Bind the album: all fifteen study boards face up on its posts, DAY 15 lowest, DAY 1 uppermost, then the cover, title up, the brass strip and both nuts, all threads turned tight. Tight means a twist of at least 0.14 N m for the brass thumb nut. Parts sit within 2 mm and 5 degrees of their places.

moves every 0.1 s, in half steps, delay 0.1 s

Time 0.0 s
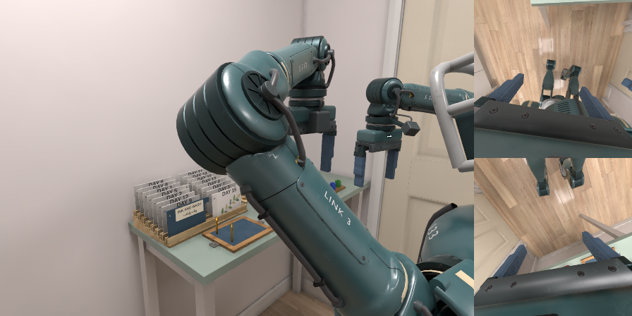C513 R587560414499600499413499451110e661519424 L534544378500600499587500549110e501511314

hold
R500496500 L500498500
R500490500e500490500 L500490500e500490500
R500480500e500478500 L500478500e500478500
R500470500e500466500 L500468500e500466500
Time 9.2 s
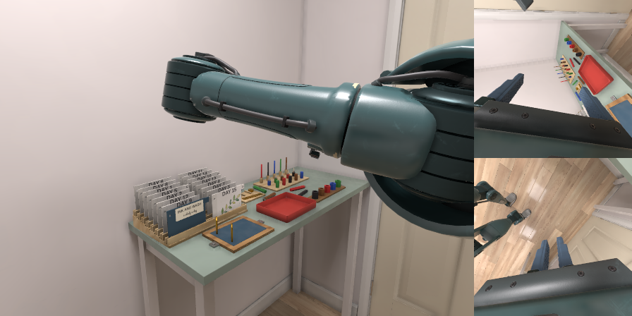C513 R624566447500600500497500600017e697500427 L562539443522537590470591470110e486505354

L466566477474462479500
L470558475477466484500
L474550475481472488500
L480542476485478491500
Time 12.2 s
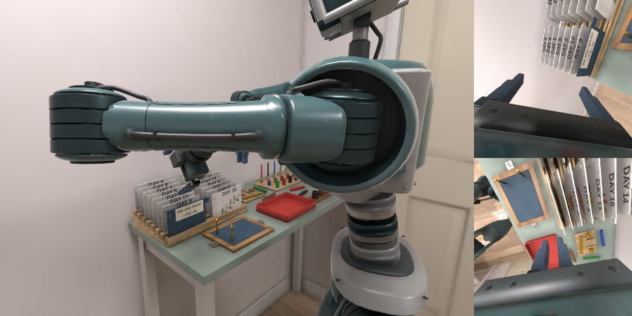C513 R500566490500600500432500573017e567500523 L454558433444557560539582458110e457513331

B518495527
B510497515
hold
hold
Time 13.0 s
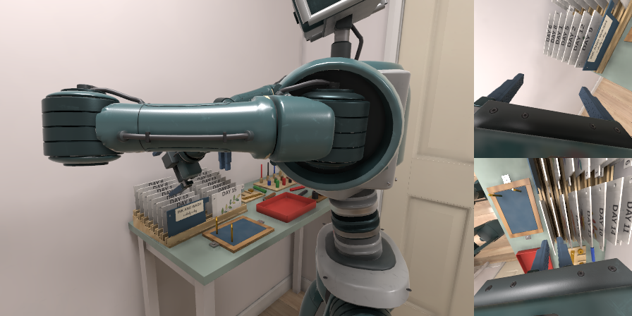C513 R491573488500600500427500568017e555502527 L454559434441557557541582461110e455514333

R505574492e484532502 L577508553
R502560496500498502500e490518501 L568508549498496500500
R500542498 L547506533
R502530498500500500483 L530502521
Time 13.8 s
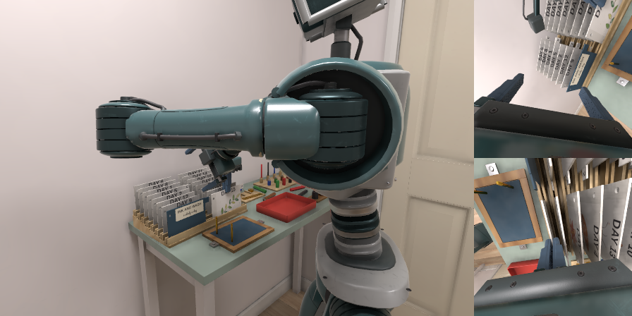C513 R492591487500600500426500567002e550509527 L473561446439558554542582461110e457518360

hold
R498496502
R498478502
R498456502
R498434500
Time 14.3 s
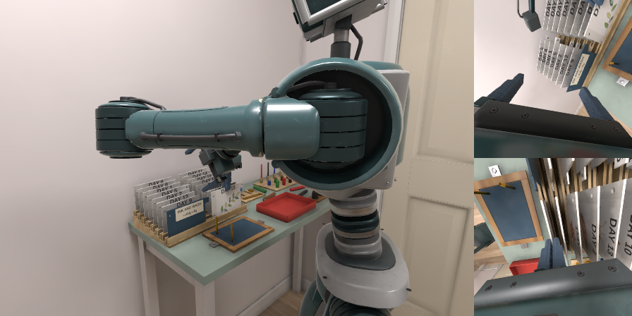C513 R492587487500600499426501567002e551508527 L472561446439558554542582461110e457518360

R500418500
R500400500
R496394498496500496500e507464495
R481420486484500480500
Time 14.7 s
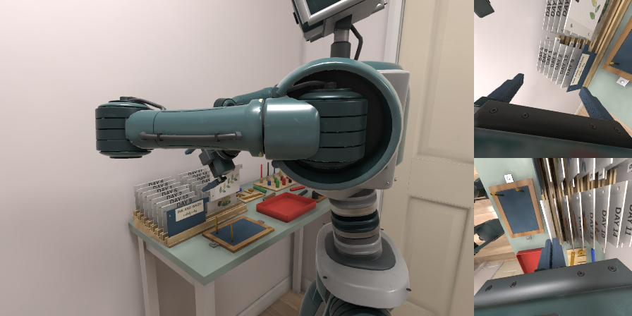C513 R491566487500600499426501567002e555502527 L472561446439558554542582461110e457518360

R464454475471500467500 L502502502
R455484470466500461500 L508506519
R455500470465498463500 L515512536
R458504472469500467500 L522516548
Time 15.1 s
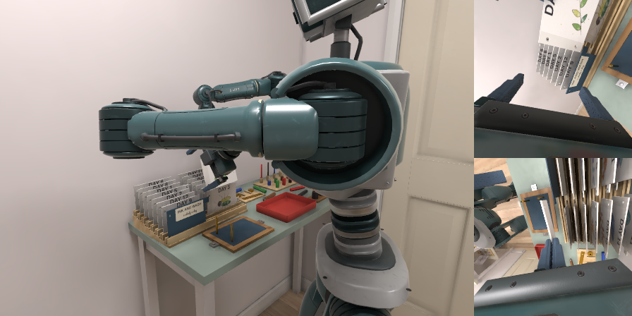C513 R482560481527593476430536562002e538499522 L474562450439558554542582461110e458520364

R464502475473500471500 L521520552e519508554
R474502481480500478500 L510518539
R483502490487500487500 L500514522
R492500495 L497508510
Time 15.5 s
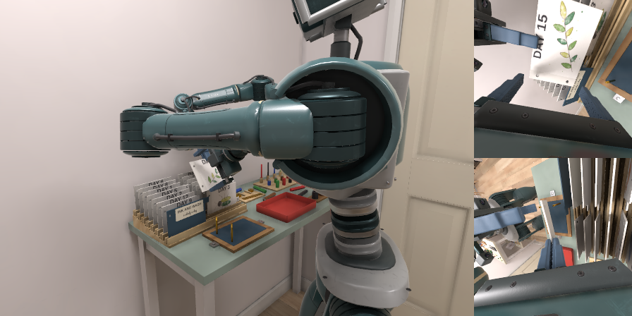C513 R476561477542582461438557554002e526502516 L477566459439558554542582461110e462521372

hold
hold
hold
hold
hold
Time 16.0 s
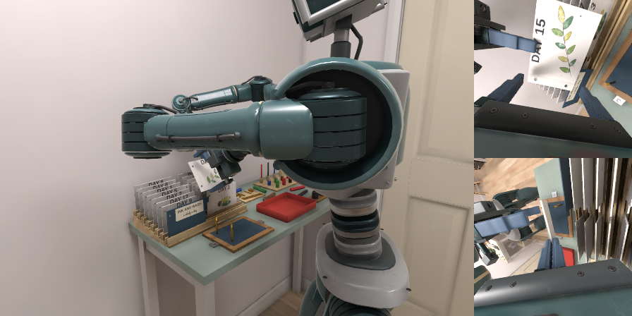C513 R476561477542582461438557554002e525502516 L477566459439558554542582461110e462522373

R500500500500500498500
hold
hold
hold
L493506509
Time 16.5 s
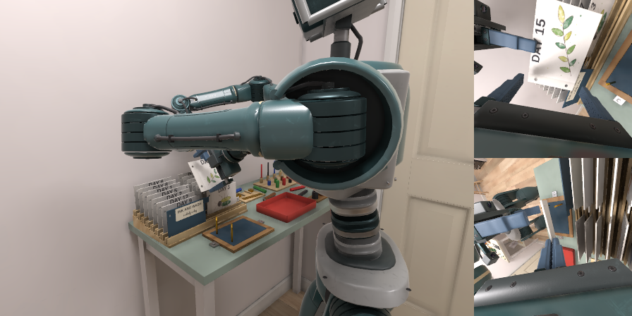C513 R476561477543582461439558554002e525502516 L477566459439558554542582461110e462522373

L486512517
L486514519
L486512517
L489512513
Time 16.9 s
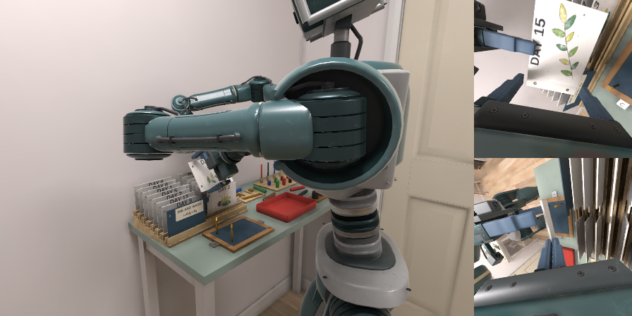C513 R476561477543582461439558554002e525502516 L474568463439558554542582461110e462523374

L491510507498500500488
L494506503
L498502502500500500500
hold
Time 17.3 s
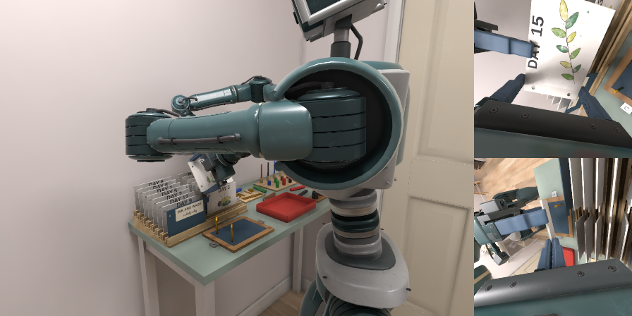C513 R476561477543582461439557554002e525502516 L472570464439558554542582460105e463524374

L500500500
L500500500500500500491
R500500500500500500515
hold
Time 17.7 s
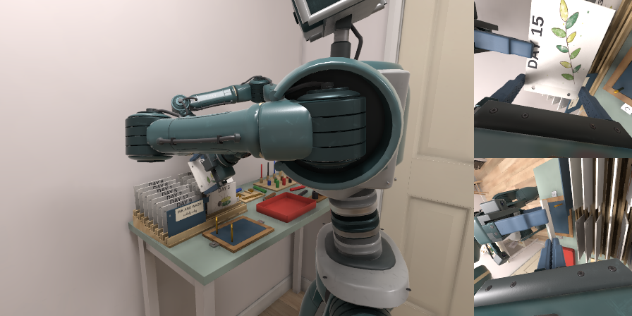C513 R476561477543582461439557554006e525502516 L472570464439558554542582461105e463524374

R500500500
hold
L502504498
L513524489
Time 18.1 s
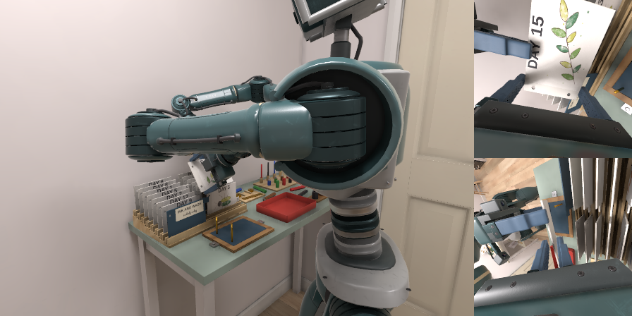C513 R476561477543582461439557554017e525502516 L472570464439558554542582461104e463524374

L526544478496500496500
L537552473486502481500
R498500504502500502500 L541552474475502466500
R489504529509500511500 L540544476470504457500
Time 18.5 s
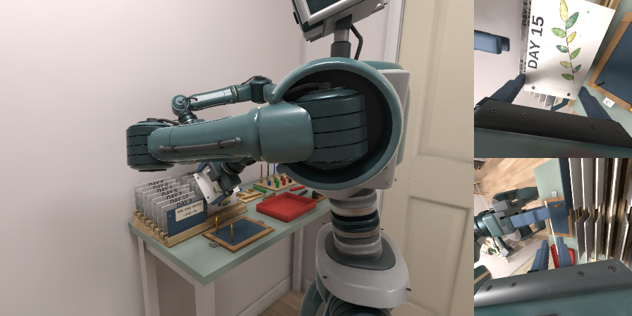C513 R476561477542582462438557555017e525502516 L480581459448571548552571452104e463529373

R478510560518500520500 L540538478466506455500
R465514591527500531500 L540532480466506455500
R455516612534500539500e535486515 L542530480468504455500
R455514616536500542500e537486515 L540526480470504457500
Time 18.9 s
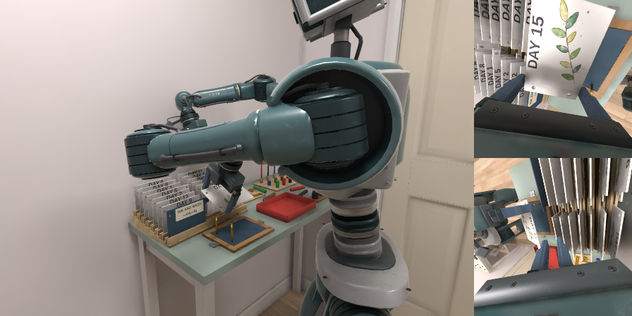C513 R469563496523595479429531563017e531500519 L489588454478593528568535436104e463532373

R458512607535500537500 L534522481473504463500
R466510579525500528500 L525516486481502472500
R479506550516500520500 L515510491488502483500
R490502523509500511500 L508504497493502491500
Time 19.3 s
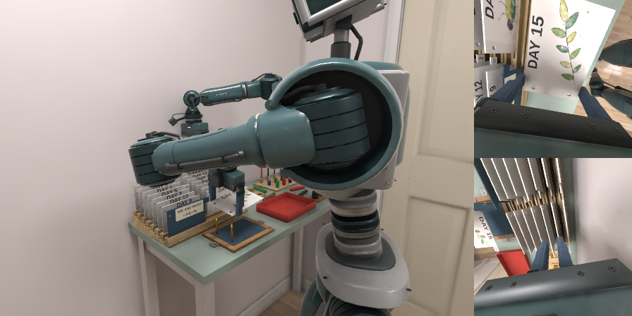C513 R462565512503600497425504567017e535500521 L494591451498599514572511431104e464535374

R497500506 L502500500498500498500
L500500500
R500500500
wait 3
R502508500 L501512494498504500500e498496498
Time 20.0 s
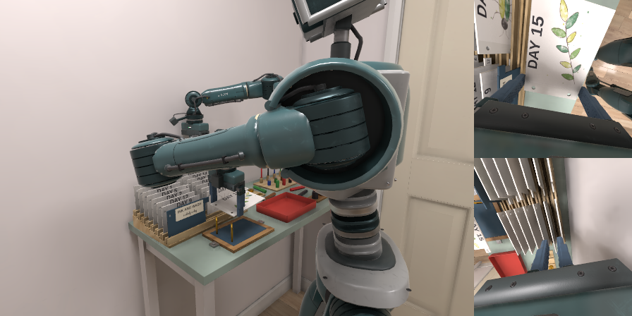C513 R462565514499600500425500567017e537500521 L495592451500599512572508431104e465535374

R504518500 L501524490498506500500
R506528501500502500500 L499526494
R506534501 L498524496
R506538503 L498522498
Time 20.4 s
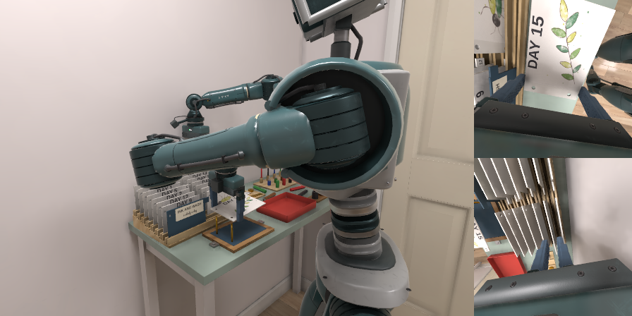C513 R462570514499600500426500567017e537502522 L495596449501599511570507429104e465537373

R506536503 L500520500
R506534501 L500518500
R504530500500502498500 L500518498
R502526500 L500520498
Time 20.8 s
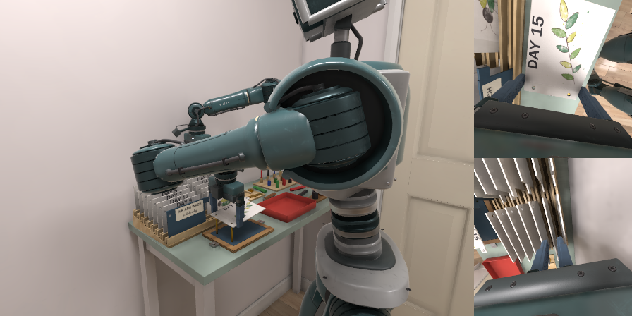C513 R464577515499600500426500567017e537504523 L495600449501599511570507429104e465538373

R500522500 L500526498498500500500
R500520500 L500542500490500501500
R500518500 L500556500484500501500
R500514500 L500550500484500501500
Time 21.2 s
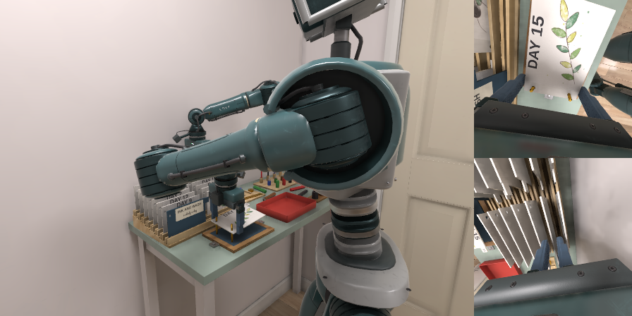C513 R464582515500600500427500568017e536507522 L495608449500600506570504428105e469542376

R500508500500500500483 L500534502490500501510
R500504500 L500516500
L500504500498500500500
hold
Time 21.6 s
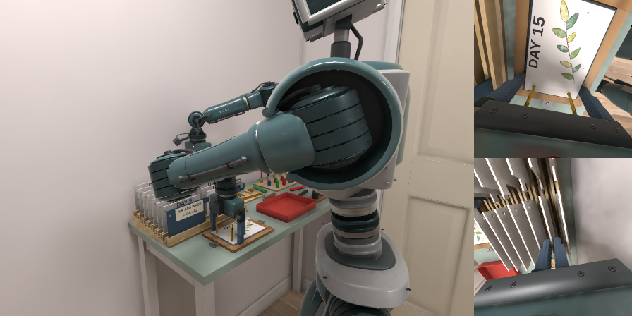C513 R464584515500600500427500568003e536507522 L494614449500600500570500428110e471544379

hold
hold
R500498500 L500496500
R500480500 L500472500
R500456500 L498442502502500502500
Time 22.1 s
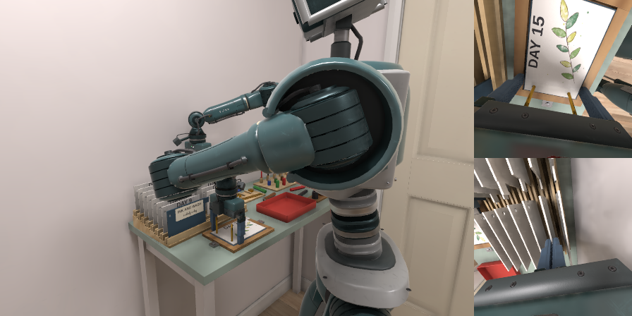C513 R464584515500600500427500568002e536507522 L495614449500600499570499428110e471544379

R500432500e510470499 L494414503507500507500
R500414500e512464499 L487398509515498515500e475440492
R500398496e510464497 L476408516524498526500
R505396486496500496500e507466495 L470426521533498535500
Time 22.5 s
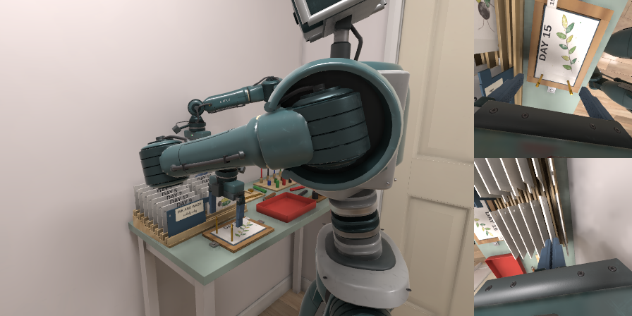C513 R464570515500600500426500568002e538502522 L493597450494600505570508429110e467535378

R517430451486500483500e489476489 L466434521538496540500
R528474412473498469500e467488483 L464434521538496542500
R532508393467498463500 L464436521538498542500
R534522391466498461500 L464436521538498542500
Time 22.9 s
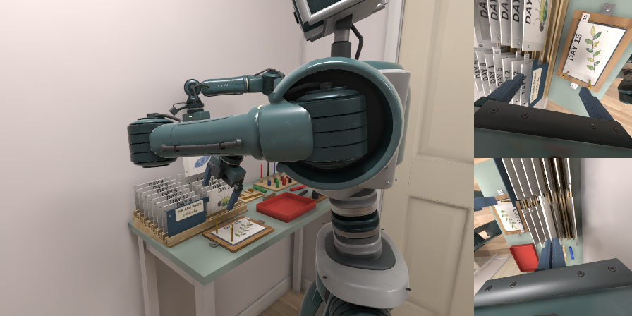C513 R468555501515598486428521566002e533497519 L485580455462586534562550440110e463523374

R534524397467500463500 L468438521537496538500
R528520412471500469500 L470446517531496533500
R520514436478500478500 L474468518522498524500
R512510461487500487500 L478490516511500515500
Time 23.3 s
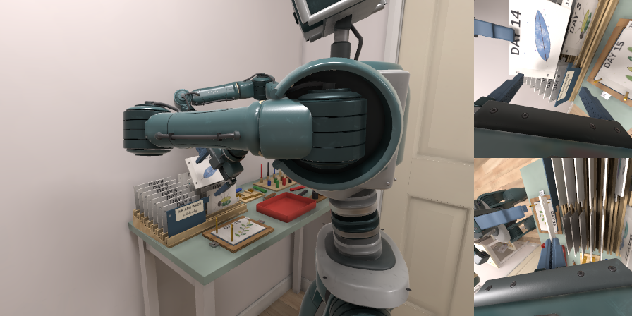C513 R475560480539585465437553557002e526502516 L478567459441562552546578458110e462520374

R506506482495500493500 L487498509505500507500
hold
R500500500 L500500500
hold
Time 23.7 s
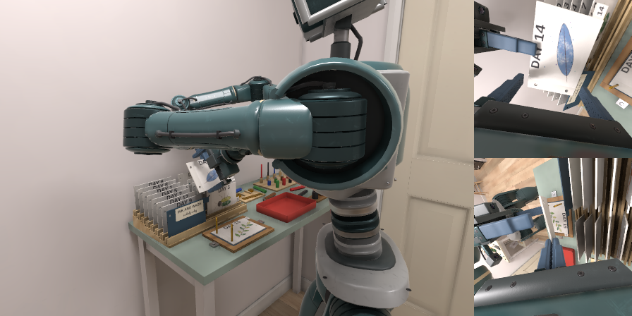C513 R476561477543582461439558555002e525503516 L476567461439557554542582461110e462520374

hold
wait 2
L488510503500500498500
L477516506498500496500
L479516508
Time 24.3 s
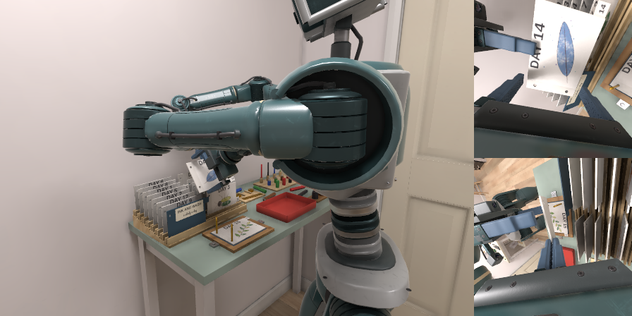C513 R476561477543582462439557555002e525503516 L473569462440559554543581461110e462521373

L485512509500500500488
L493508505
hold
L500502500
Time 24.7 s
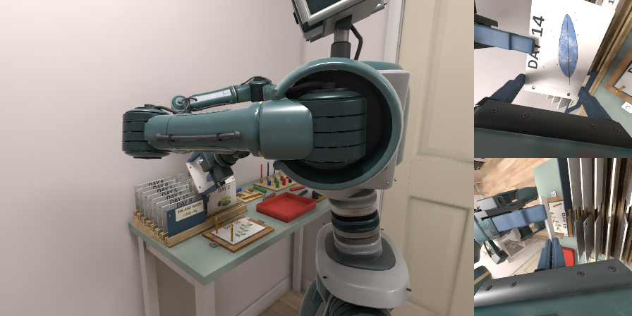C513 R476561477543582462439557555002e525503516 L471570463439558554543581461105e462522373

hold
L500502500500500500491
R500498500498500500515
hold
hold
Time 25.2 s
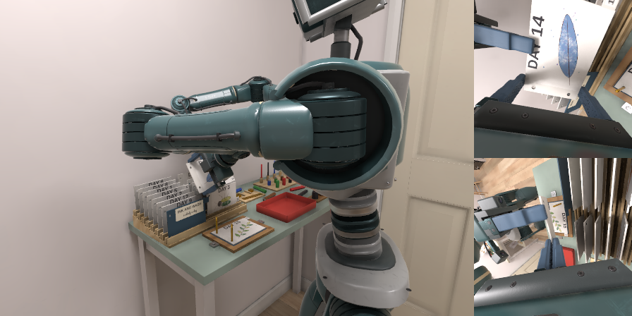C513 R476561477543582461439558555011e525503516 L471571463440558554543581461104e462522373

L500498502
L502502500
L513522489500500498500
L526544478496502496500
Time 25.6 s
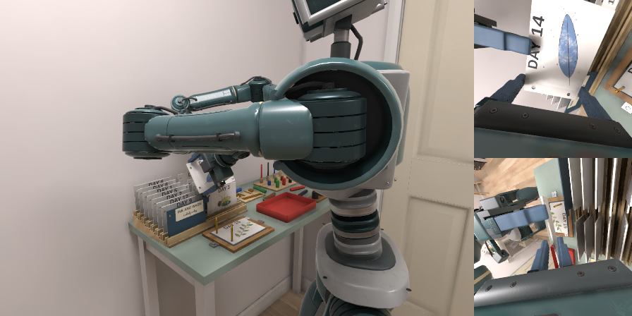C513 R476561477543582461439558554017e525503516 L471571463440558554543581461104e462522373

L537552473486504483500
R500502502502500502500 L547552474475504468500e500508498
R498506522509500511500 L548544476468506459500
R496512546518500520500 L546536480466506455500
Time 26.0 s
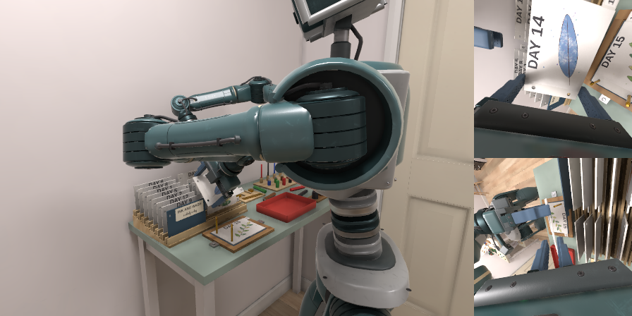C513 R476561477541583462438556555017e526502517 L480582457452574547555567449104e462526372

R493518570529500531500e548484523 L546534480466506455500
R490524583536500540500e560482526 L544530480466506457500
R490522587536500542500 L542526480468506459500
R490518581533500537500 L538524481471506463500
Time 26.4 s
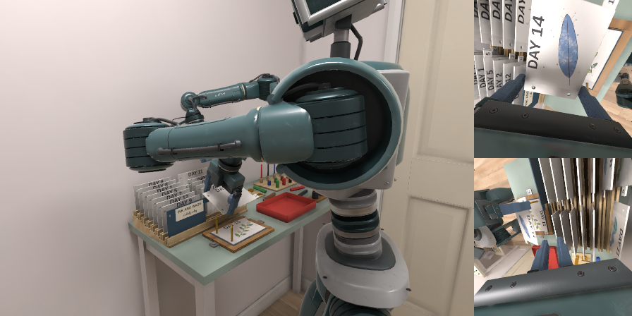C513 R474565491523595480429530564017e534500521 L489589453479594528567535435104e463528373

R492514562525500528500 L527518486481504472500
R496508538516500518500 L519510492488502483500
R498504518507500509500
L502500498498500498500
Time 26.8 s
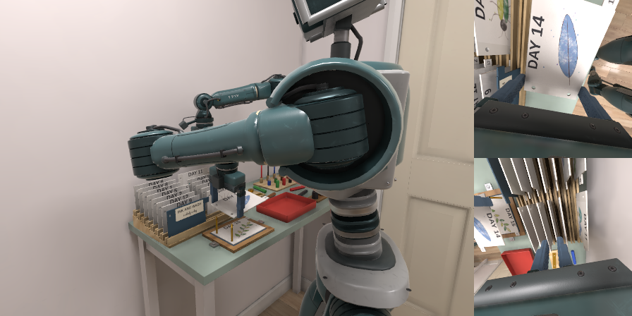C513 R473568505501600499426502567017e545501524 L495592450500599513570509429104e464532374

hold
R500500500
hold
hold
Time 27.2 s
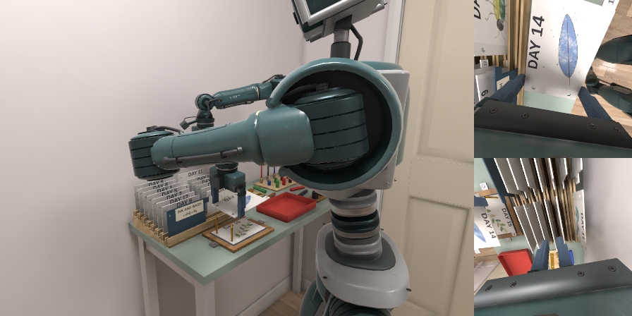C513 R473568505500600499426500567017e545501525 L496592450501599512570508429104e464532375

hold
R502508500 L496510498498500500500
R502518500 L493520493
R502528500502502500500 L495524493498500502500
R502534500 L496524498
